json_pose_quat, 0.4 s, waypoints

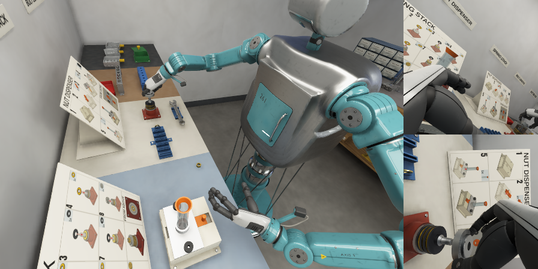R 540 -395 137, 24 -54 -81, 90 43 -1, 30, tips 15 15 124, 15 76 125, 6 45 63. L 394 224 155, 3 -100 -6, -98 -2 -21, 96, tips 15 12 123, 21 -106 124, 4 -106 125. Base. Camera 616 440 641, -32 -65 -69, -93 35 10
{"right": {"position": [0.540, -0.395, 0.137], "rotation": [0.259, 0.506, 0.805, -0.170], "gripper": 0.030, "thumb": [0.015, 0.015, 0.124], "index": [0.015, 0.076, 0.125], "middle": [0.006, 0.045, 0.063]}, "left": {"position": [0.394, 0.224, 0.155], "rotation": [0.423, 0.467, -0.557, 0.541], "gripper": 0.096, "thumb": [0.015, 0.012, 0.123], "index": [0.021, -0.106, 0.124], "middle": [0.004, -0.106, 0.125]}, "base": [0.000, 0.000, 0.000]}

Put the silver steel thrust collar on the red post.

{"right": {"position": [0.542, -0.393, 0.129], "rotation": [0.260, 0.506, 0.805, -0.169], "gripper": 0.014, "thumb": [0.015, 0.034, 0.120], "index": [0.017, 0.057, 0.121]}, "left": {"position": [0.393, 0.223, 0.155]}}
